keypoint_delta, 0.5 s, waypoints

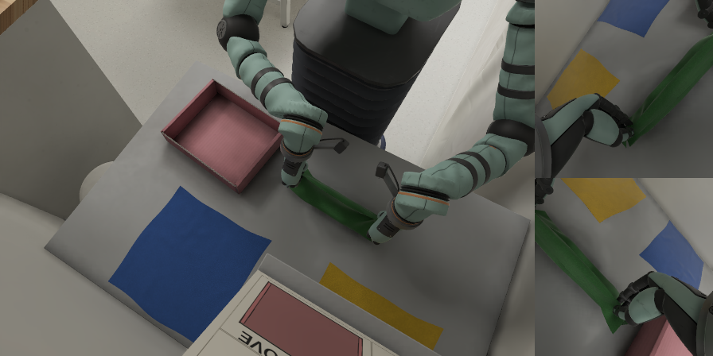R 54 732 297, 25 89 37, -49 45 -75, 0, tips 14 35 103, 18 47 105, 3 48 104. L 224 731 175, 26 90 35, 54 -43 72, 0, tips 13 -36 103, 17 -47 105, 4 -45 104. Base. Camera 1598, -3 93 36, 100 3 0

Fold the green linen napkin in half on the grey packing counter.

R503524506513484519510492514t500511496i499491496m500498499 L504525506513485517514489519t502489495i499511495m500503498 B500500500
